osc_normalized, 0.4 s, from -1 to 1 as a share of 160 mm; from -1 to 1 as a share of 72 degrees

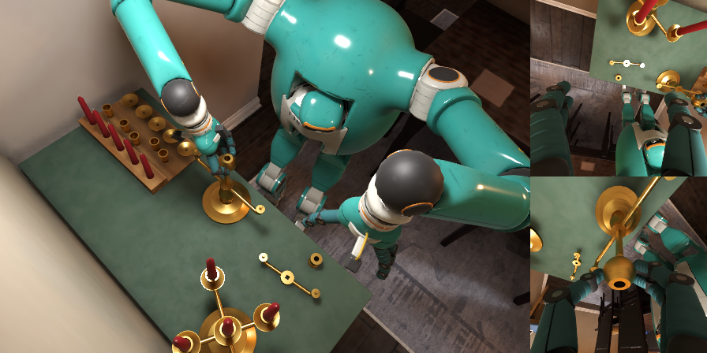R 380 -115 254, -16 34 -93, -89 -46 -1, 38, tips 0 -28 145, 12 28 146, -12 27 146. L 489 208 442, 0 0 -100, 0 -100 0, 126, tips 0 75 145, 12 -74 147, -12 -74 147. Base. Camera 746 138 1014, -44 -17 -88, -52 85 10

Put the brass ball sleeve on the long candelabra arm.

[-0.001, 0.002, -0.197, 0.000, 0.000, 0.000, 0.63, 0.000, 0.000, 0.000, 0.000, 0.000, 0.000, 0.000, 0.000, 0.000, 0.000, 0.000, 0.000, 0.000, 0.000, 0.000, -1.00, 0.000, 0.000, 0.000, 0.000, 0.000, 0.000, 0.000, 0.000, 0.000, 0.000, 0.000, 0.000]
